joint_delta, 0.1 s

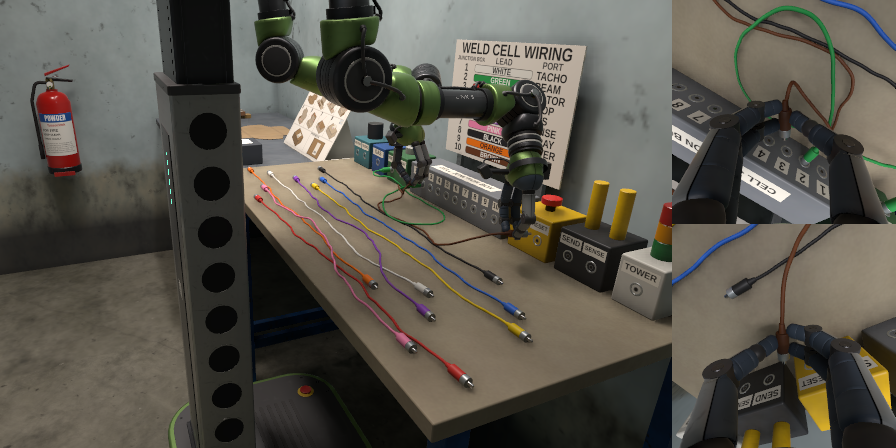R joints 3 -3 90 -38 -99 -75, 417 -306 80, 0 0 -100, 34 94 0, 8, tips 0 -14 144, 12 11 146, -12 11 146. L joints -29 0 89 -17 -109 -41, 408 50 83, 10 -22 -97, -38 89 -24, 7, tips 0 14 144, 12 -10 146, -12 -10 146. Torso joints 813. Base. Camera -262 -988 436, 38 85 -37, 92 -40 2

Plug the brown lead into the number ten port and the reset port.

R484480525487571411492t500518492i500485493m500486494 L429548450507539459493t500481491i500517492m500516493 B500500500
